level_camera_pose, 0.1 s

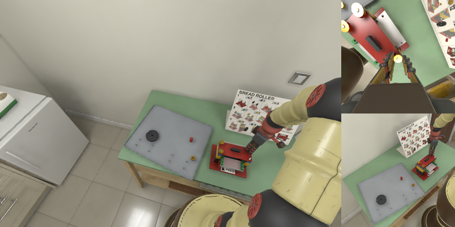R 447 805 385, 1 100 0, 77 -1 64, 25. Base. Camera 975, 0 79 62, 100 0 0
R612701346501600500577499564025 B500500500

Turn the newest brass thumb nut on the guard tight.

R611701346501600500599499517000
